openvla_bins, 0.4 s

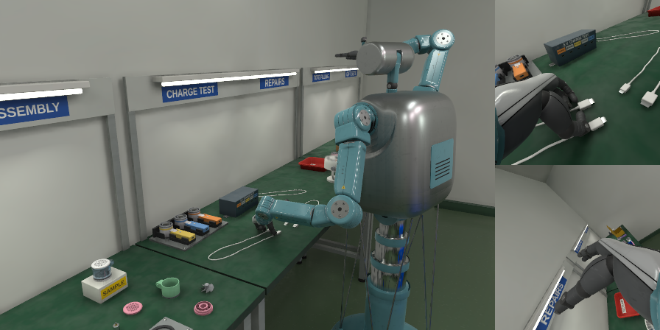R 466 -532 1804, -76 -19 62, 65 -21 73, 96, tips 15 -12 123, 21 106 124, 4 106 125. L 84 272 1494, 38 76 53, 65 18 -73, 13, tips 17 -27 106, 18 -67 108, 6 -43 74. Base. Camera 656, -2 -96 -26

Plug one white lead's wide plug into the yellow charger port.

128 128 128 128 128 128 255 128 128 128 128 128 128 128 128 128 130 128 130 128 128 128 36 128 128 129 128 128 128 128 128 128 128 128 128
